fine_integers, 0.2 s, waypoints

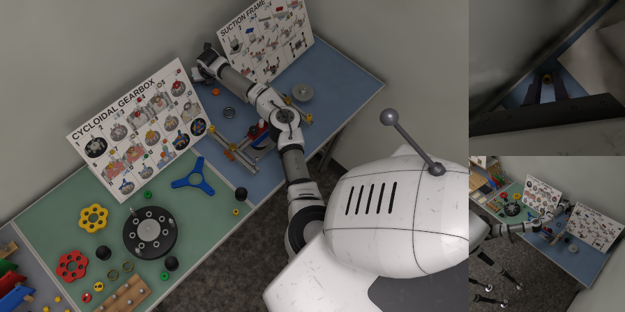R 947 -299 22, 32 -17 -93, -49 -87 0, 23. Base. Camera 215 292 1227, 31 -33 -89, -70 -71 1
94737,-29907,2190,29078,-7538,5455,2311,0,0,0

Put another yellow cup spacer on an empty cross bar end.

94723,-29909,2199,29068,-7543,5462,0,-5,-5,0
